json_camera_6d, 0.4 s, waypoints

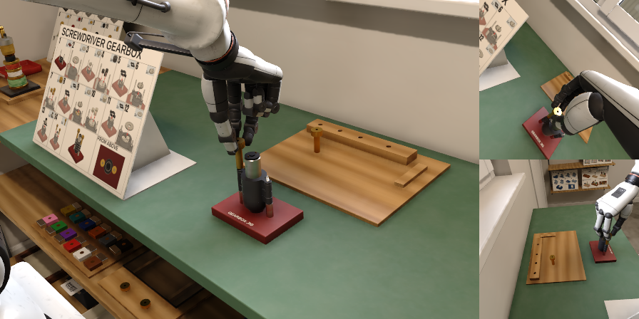R -6 -36 917, 7 87 49, 41 -47 78, 15, tips 21 49 176, 34 84 178, 9 87 178, -14 59 81, -31 59 74. Base. Camera 566, -8 -87 -49
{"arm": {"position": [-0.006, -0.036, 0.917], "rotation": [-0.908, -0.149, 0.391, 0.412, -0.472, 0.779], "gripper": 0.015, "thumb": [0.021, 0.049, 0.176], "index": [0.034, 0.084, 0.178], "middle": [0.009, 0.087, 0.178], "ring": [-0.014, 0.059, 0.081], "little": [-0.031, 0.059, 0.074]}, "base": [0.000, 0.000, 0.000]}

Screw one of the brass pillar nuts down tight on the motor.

{"arm": {"position": [-0.007, -0.036, 0.917], "rotation": [-0.707, -0.295, 0.643, 0.702, -0.401, 0.589], "gripper": 0.000, "thumb": [0.022, 0.060, 0.173], "index": [0.033, 0.077, 0.176], "middle": [0.009, 0.080, 0.175], "ring": [-0.014, 0.061, 0.079], "little": [-0.031, 0.060, 0.072]}, "base": [0.000, 0.000, 0.000]}
